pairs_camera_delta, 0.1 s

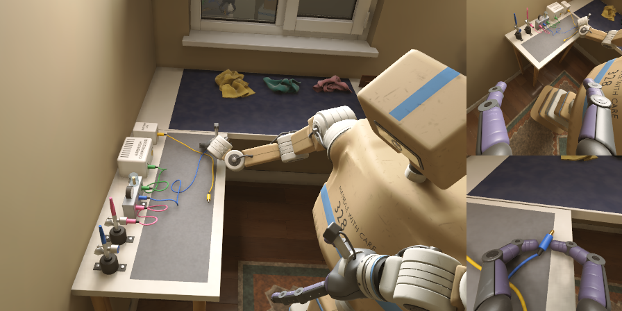R -74 -43 1546, -12 -7 99, 99 -2 12, 17, tips 0 -17 130, 0 17 131. L 126 193 658, -45 17 88, 69 -55 46, 126, tips 0 75 146, 0 -74 147. Base. Camera 945, 6 -78 -63

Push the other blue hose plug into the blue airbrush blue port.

R: position x=+0 y=+2 z=+1 rotation rx=-0.1 ry=+0.1 rz=-0.1 grip=-6 thumb thumb_x=+0 thumb_y=+2 thumb_z=+0 index index_x=+0 index_y=-5 index_z=+0 | L: position x=+0 y=+0 z=+0 rotation rx=-0.1 ry=+0.0 rz=+0.0
